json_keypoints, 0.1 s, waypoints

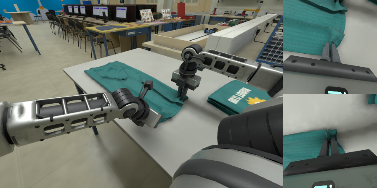R 303 -509 817, 0 0 -100, -100 -1 0, 8. L 299 -317 820, 1 -66 -75, -100 -2 0, 6. Base. Head -43 37. Camera 103 -58 1174, 58 -55 -60, -68 -73 0
{"right": {"points": [303.1, -509.1, 936.6, 316.7, -509.1, 816.6, 289.1, -509.5, 816.6]}, "left": {"points": [297.4, -237.7, 909.5, 285.7, -317.3, 819.5, 311.9, -316.8, 819.5]}, "base": [0.0, 0.0, 0.000], "head": [-0.752, 0.648]}

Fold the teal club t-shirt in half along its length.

{"right": {"points": [301.9, -508.9, 932.2, 314.5, -509.3, 812.2, 288.5, -509.5, 812.3]}, "left": {"points": [296.7, -238.4, 905.9, 285.3, -317.7, 815.6, 311.2, -317.0, 815.5]}, "base": [-0.7, 0.0, 0.000], "head": [-0.759, 0.648]}
